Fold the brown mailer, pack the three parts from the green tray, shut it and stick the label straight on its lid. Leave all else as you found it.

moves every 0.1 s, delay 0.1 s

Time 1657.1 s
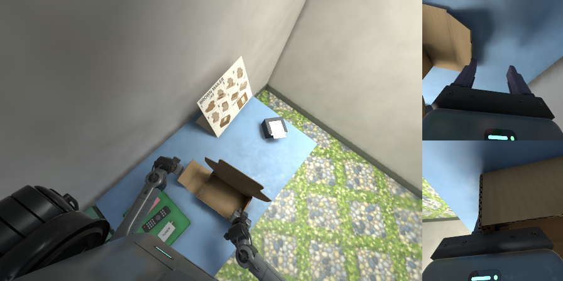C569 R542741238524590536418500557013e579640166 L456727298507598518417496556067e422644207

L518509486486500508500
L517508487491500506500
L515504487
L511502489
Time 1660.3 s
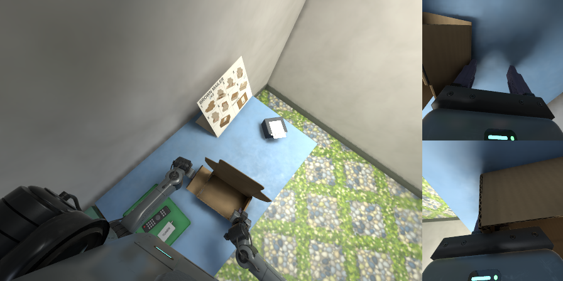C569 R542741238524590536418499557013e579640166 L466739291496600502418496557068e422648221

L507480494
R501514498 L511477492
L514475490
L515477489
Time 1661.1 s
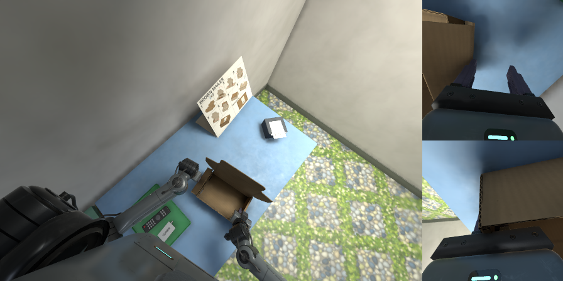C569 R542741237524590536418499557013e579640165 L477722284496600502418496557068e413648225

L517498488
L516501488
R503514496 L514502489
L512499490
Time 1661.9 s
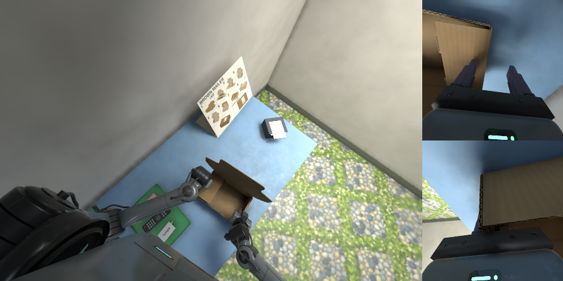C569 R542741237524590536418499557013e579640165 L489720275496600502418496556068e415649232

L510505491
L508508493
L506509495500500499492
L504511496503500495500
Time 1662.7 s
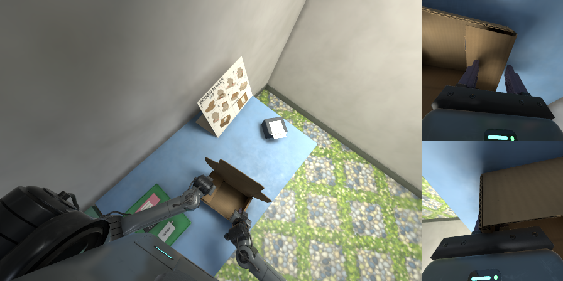C569 R542741237524590536418500557013e579640165 L496727271508599512417500556057e415648226

L498517499513501491500
L498516498513500492500
L497515498512500493500
L498514499509500495500
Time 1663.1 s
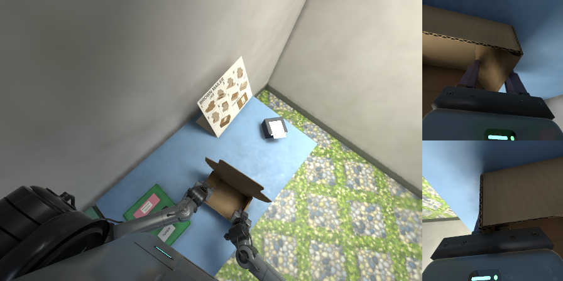C569 R542741237524590536418499557013e579640165 L496734270521593530418500557055e410646221

L498512499505500497500
L499507500502500498500
hold
hold
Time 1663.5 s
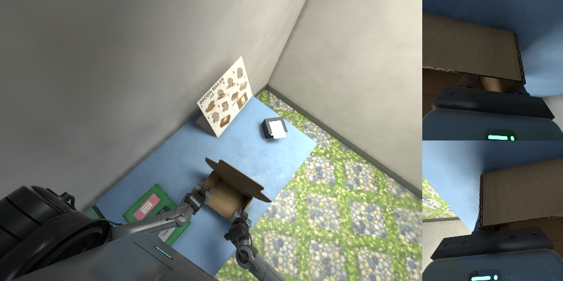C569 R542741237524590536418499557013e579640165 L496738270526589538418500557055e410646221

hold
L498500499500500501486
L498500500500500501472
L497499501
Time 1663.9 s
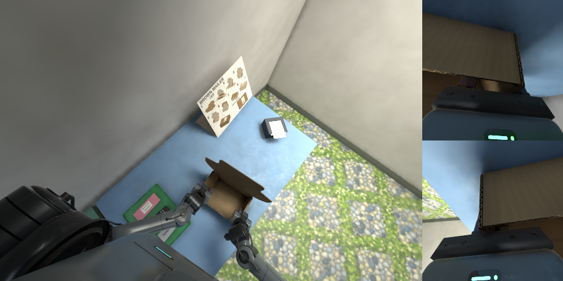C569 R542741237524590536418499557013e579640165 L496738270526589538418500557055e409646221

L494499502501500500460
L493499503501500500460
L492499504500500500460
L493499503
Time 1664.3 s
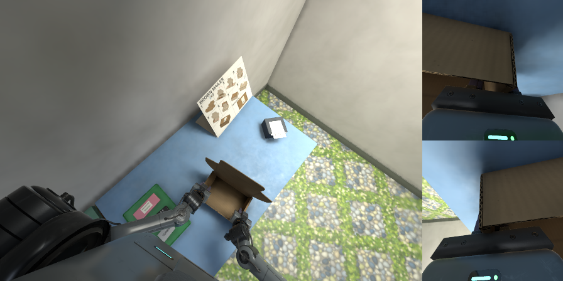C569 R542741237524590536418499557013e579640165 L494738271526588539418500557031e408646221

L493501503
L494502502
R503514497503500496500 L494501503
hold
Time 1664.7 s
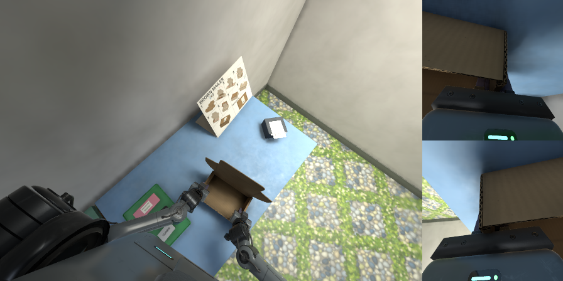C569 R542741237523590537418499557013e579640165 L493738272527589538418501557016e406645221

L494500503
hold
hold
hold
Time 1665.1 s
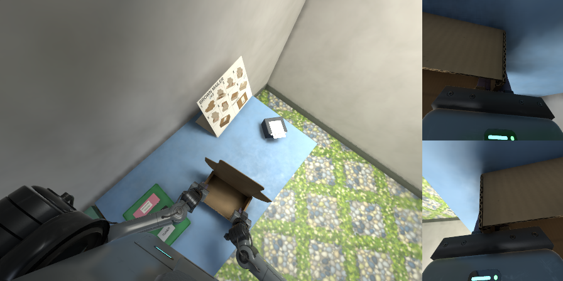C569 R542741237524590536417499556013e579640165 L492738272526589538418500557013e406645221

L496501502500500501506
L497503502
L497504501
L497505501
L496506501
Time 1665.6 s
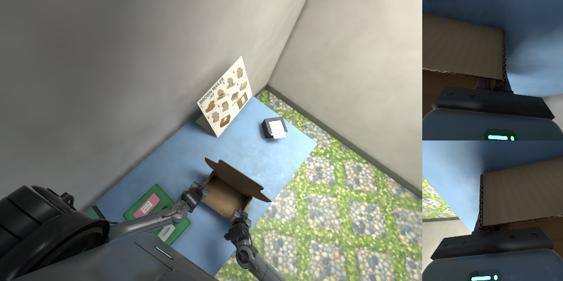C569 R542741237524590536418500557013e579640166 L492739273527589538418500557014e407645221

L495509500
L494511499501499501506
L493512499
L492513498
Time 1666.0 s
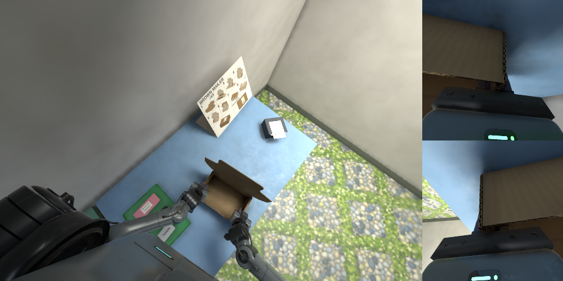C569 R542741237524590536418500557013e579640166 L492740272526589538418500557014e407645221

L492514498501500500500
L491515498
L490516498
L490516498
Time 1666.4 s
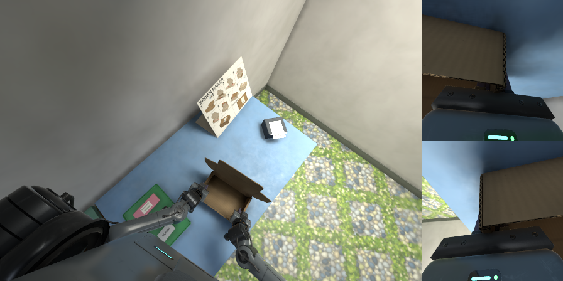C569 R542741237524590536418500557013e579640165 L492740272526589537417501556014e407645221

L490517497
hold
L489517497
hold
hold
L490517498
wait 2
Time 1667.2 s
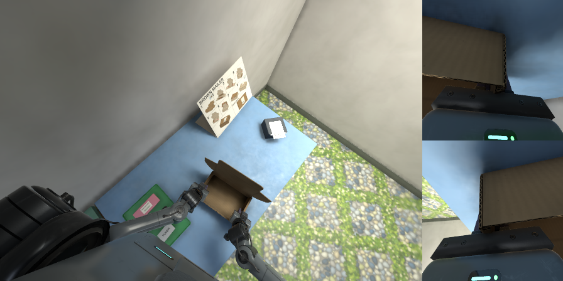C569 R542741237524590536418500557013e579640165 L492741272525590536417501556014e407646221

hold
L491516498
hold
L492515498
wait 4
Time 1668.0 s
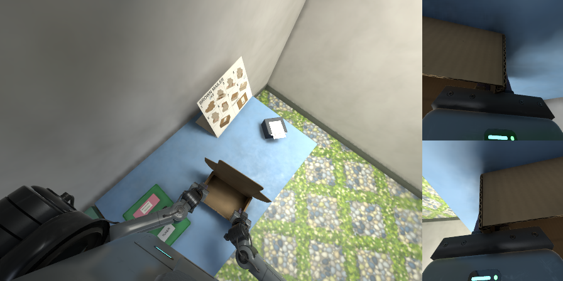C569 R542741237524590536418500557013e579640165 L492741272525590535417501556014e407646221

hold
hold
L493516498
L494517498
L495518498
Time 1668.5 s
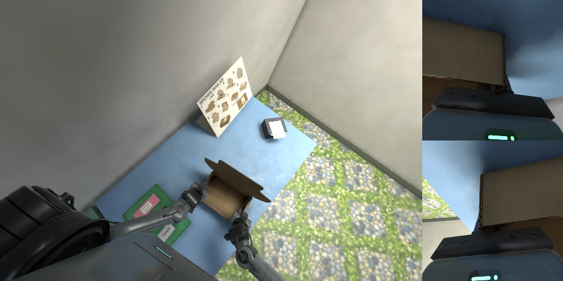C569 R542741237524590536418500557013e579640165 L492741272525590535417501556014e408646221

L496519498
hold
hold
L496519498
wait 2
L496515499
L497511500
L498508501
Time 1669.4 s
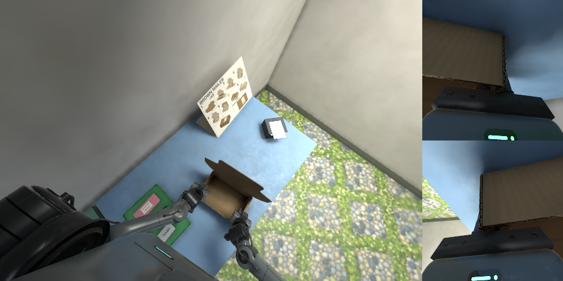C569 R542741237524590536418500557013e579640165 L492741272525590535418501557014e408646221

L498504502
L499501502
L499499503
L499499503
